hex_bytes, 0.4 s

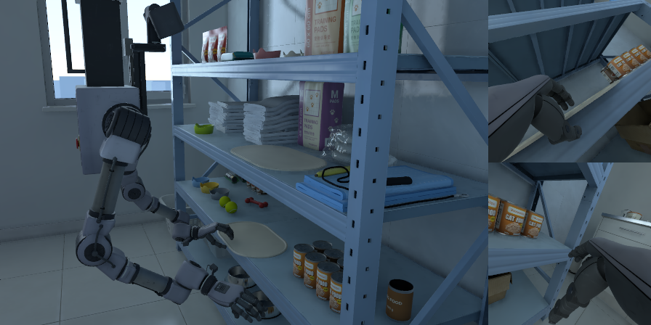R 21 726 1103, 56 82 -3, 68 -49 -54, 96, tips 15 -12 123, 26 105 124, 5 106 125, -16 106 122, -40 102 103. L -70 740 1670, 82 56 -12, -55 83 6, 40, tips 15 -19 124, 23 -74 125, 5 -74 125, -13 -75 122, -34 -75 109. Base. Camera 1266, 0 22 98, 100 -1 0

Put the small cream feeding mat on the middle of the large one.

8008008008008008000008008008008008008008008008008008008008008008007F57DB7E77F77EE840AEC7FF7C77FF7FF82E7FD80083880080483A80080A838800800800800
